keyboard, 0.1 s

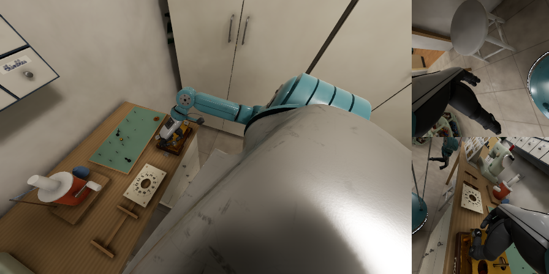R -145 525 320, 0 100 -1, -82 0 -57, 14, tips 17 26 106, 17 67 107, 6 43 73. L -203 751 -303, 58 77 -27, 81 -51 28, 96, tips 15 12 123, 21 -106 124, 4 -106 125. Base. Camera 1362, 0 83 56, 100 0 0

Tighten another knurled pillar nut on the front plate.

R> f3 x4
